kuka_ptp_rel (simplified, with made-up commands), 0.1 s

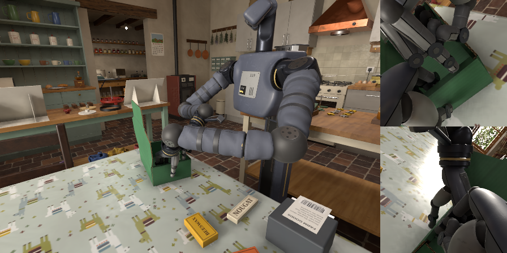R joints 48 19 -78 116 3 -74 68, 470 86 92, 27 21 -94, 87 36 33, 0, tips 21 44 81, 17 48 125, 6 43 75, -10 40 66, -22 39 60. L joints 54 35 -64 84 90 -67 -55, 525 98 36, 0 0 -100, 3 100 0, 4, tips 15 -41 122, 22 -60 125, 4 -60 125, -13 -58 120, -28 -58 109. Torso joints 652. Base. Camera 699 728 433, -35 -88 -30, -93 38 -1

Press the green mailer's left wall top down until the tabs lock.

R: PTP_REL {A1 -0.33, A2 0.11, A3 -0.15, A4 -0.28, A5 -0.38, A6 0.44, A7 0.11}
L: PTP_REL {A1 0.01, A2 -0.02, A3 0.01, A4 -0.08, A5 0.04, A6 -0.02, A7 -0.07}
L: GRIP(0.0)
L: SET_little({little_x 0.8, little_y 1.3, little_z 0.0})
